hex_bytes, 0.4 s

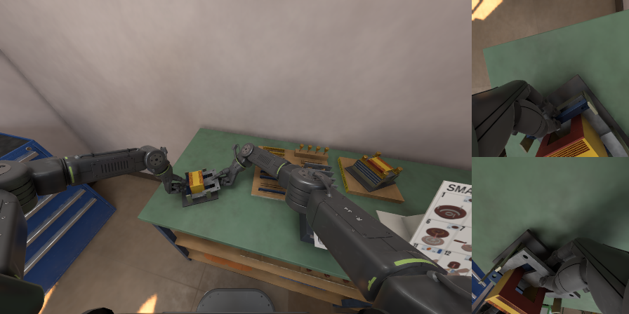R -95 564 405, -93 7 -37, 9 100 -3, 0, tips 14 32 105, 22 44 105, 6 46 105, -9 36 47, -18 35 42. L -209 562 374, 74 64 18, 58 -75 31, 0, tips 12 -32 105, 21 -44 106, 5 -47 105, -8 -36 47, -18 -35 43. Base. Head 0 46. Camera 1462, 0 72 69, 100 0 0

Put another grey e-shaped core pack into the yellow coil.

807808870800800800FFF800800800800800800800800800800800800800800800800800800800800800FFF8127FF7FF800800800800800800800800800800800800800800800800800
